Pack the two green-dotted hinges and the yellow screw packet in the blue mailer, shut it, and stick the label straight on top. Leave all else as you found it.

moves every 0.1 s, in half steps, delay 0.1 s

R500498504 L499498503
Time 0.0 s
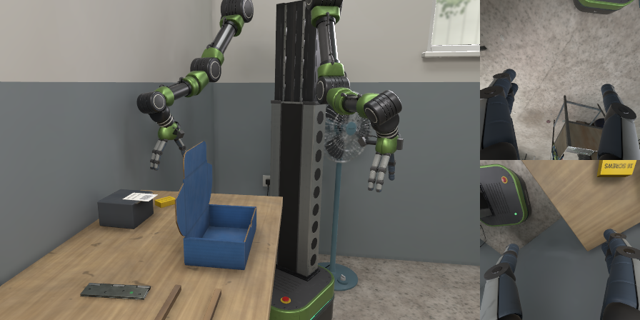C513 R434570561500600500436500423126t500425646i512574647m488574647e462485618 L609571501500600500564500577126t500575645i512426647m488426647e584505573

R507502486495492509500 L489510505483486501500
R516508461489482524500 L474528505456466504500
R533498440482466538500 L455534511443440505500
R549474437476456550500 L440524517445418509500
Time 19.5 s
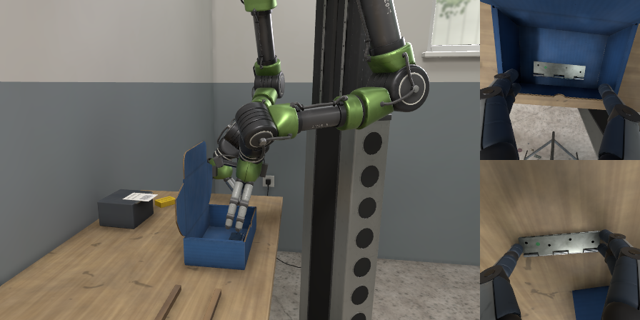C513 R483593511500600496597499475117t500432645i512567646m488567646e526500581 L500573445479598503514500599124t500571645i512430647m488430647e590502450

Rt500524504i500482503m500480503
Rt500519504i500487503m500485503
Rt500513503i500491502m500489502
Rt500508502i500495501m500493502
hold
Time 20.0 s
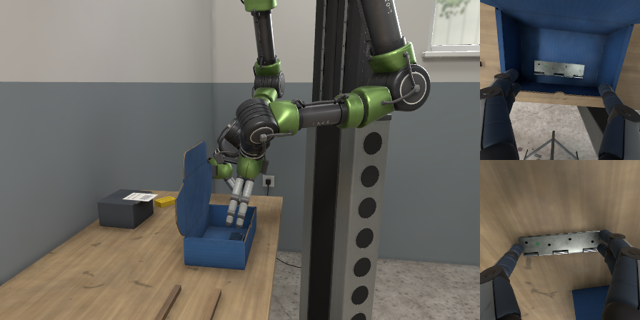C513 R483593511500600496597499475118t500432644i512566646m488567646e526500581 L500572445479598503514500599124t500571645i512430647m488430647e590501450

hold
Rt500510503 L499500498
Rt500511503i500492502m500490502
Rt500512503
hold
Rt500514504i500490503m500489503
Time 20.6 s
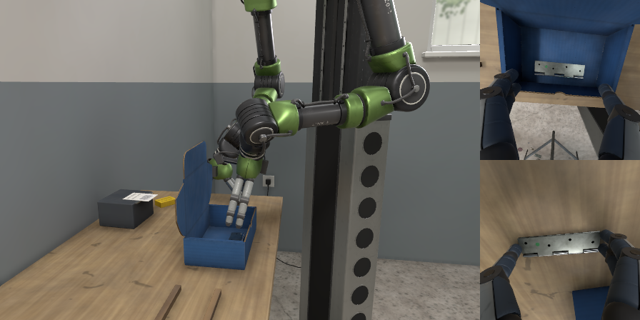C513 R483594511500600496597499475119t500431644i512567646m488567646e526500581 L500572444479598503514500599124t500571645i512430647m488430647e590501450

Rt500515504m500488503
R501502502t500516504i500489503m500487503 L498496496496504502500t500495500i500504500m500504500
R501492502t500517503i500488503m500486503 L489478474483530512500t500488500i500511500m500512500
R501478502 L480454448469558524500t500488500i500511500m500512500
R503466501t500513503i500491502m500489503 L473438427457582532500t500488500i500511500m500511500
R503458501t500508501i500495500m500495500 L469430420453590533500t500488500i500511500m500511500
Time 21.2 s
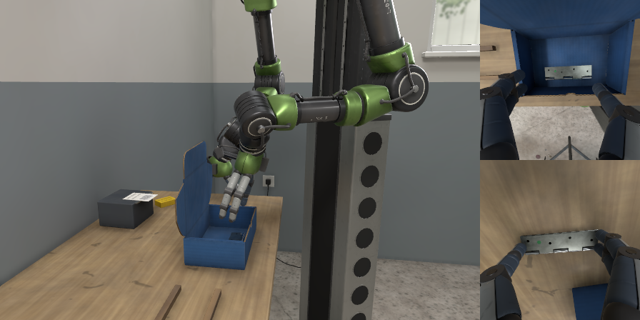C513 R483591511500600496597499475100t500442647i512559648m488558648e527500581 L498568439471596498533512594101t500559646i512440647m488442647e590501450

R502442499t500504500i500496500m500497500 L467430418451594532500t500488500i500511500m500512500
R507430495500496500500t500504500i500496500m500497500 L464430417450594530500t500488500i500511500m500511500
R521438489503486501500t500500498i500498498m500499498 L466442432456580524500t500488500i500511500m500512500
R521462489503486501500t500499498i500493498m500494498 L477464458471550515500t500488500i500511500m500512500
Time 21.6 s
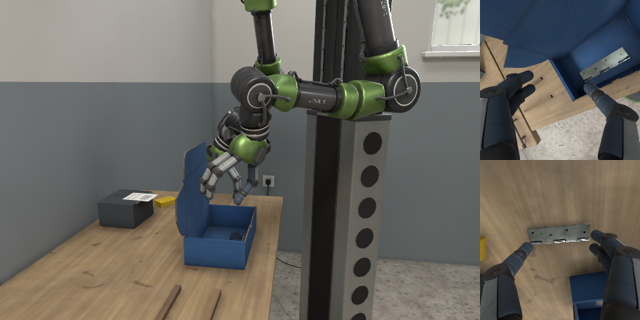C513 R483582510500600496597499476089t500448647i512554648m488554648e527498584 L492556425450586494569544557073t500545646i512453647m488455647e587502453

Rt500500499i500499499 L490484482487524506500t500488500i500511500m500512500
Rt500504500i500496500 Lt500488500i500512500m500512500
Rt500510500i500493500m500494500 Lt500488500i500512500m500512500
Rt500500499i500499500m500499500 Lt500488500i500513500m500512500
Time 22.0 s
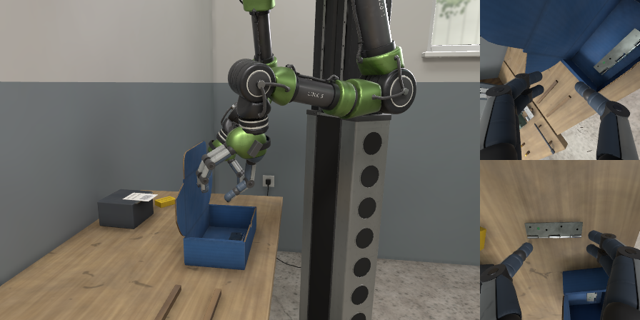C513 R486579509500600497598499481083t500449646i512550647m488549646e524497587 L489553422446584495575551541045t500530646i512467647m488469647e585503453

Rt500500499i500499500 Lt500492500i500513500m500512500
Rt500498500i500501500 Lt500494500i500506500m500506500
Lt500496500i500506500m500505500
Lt500496499i500503499m500503499
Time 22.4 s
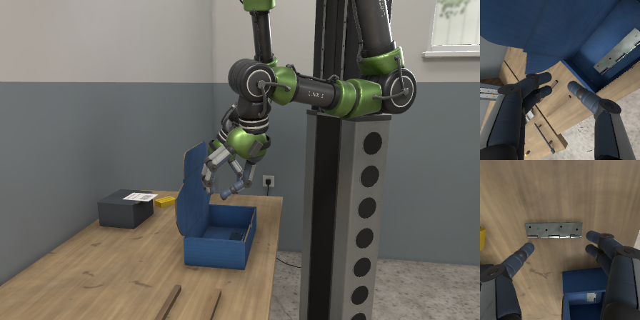C513 R486579509500600497598499481080t500451645i512548647m488548646e524497587 L490553422446584495575552541023t500520646i512479647m488481647e585503453

R494508502500504500500t500492500i500508500m500508500 L489492490495518504500t500499500i500504500m500502500
R484522509498512501500t500484500i500516500m500516500 L467480469488550512500i500502500
R479528511497514499500t500478500i500523500m500522500 L449466452479580518500
Rt500483500i500515501m500515501 L441460445474596520500
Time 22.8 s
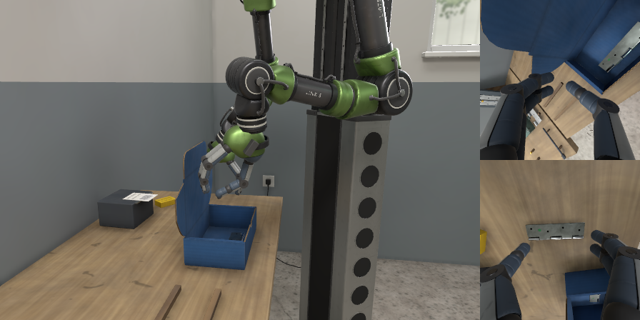C513 R484581510500600497597499477102t500440646i512559647m488559647e525497586 L486551419442581500579556527018t500518646i512482647m488483647e583504453

R492510501t500489499i500511499m500510500 L452464455477582517500
Rm500505500 L473478473485552511500
Rt500498500
hold
